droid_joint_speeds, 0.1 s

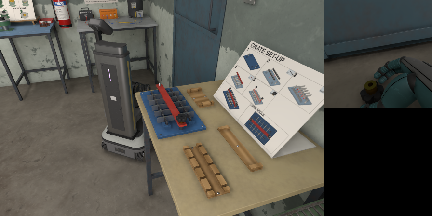R joints 1 112 -7 68 28 -59 73, 499 -109 16, 79 18 -59, 23 -97 0, 51, tips 12 8 104, 20 72 105, 5 71 105. Torso joints 33. Base. Camera -1284 -801 1408, 77 30 -57, 37 -93 -1

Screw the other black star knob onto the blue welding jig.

[0.00, 0.00, 0.00, 0.00, 0.00, 0.00, 0.00, 0.47, 0.000, 0.011, 0.000, 0.000, -0.021, 0.000, 0.001, -0.019, 0.000, 0.000, 0.000, 0.000, 0.00]
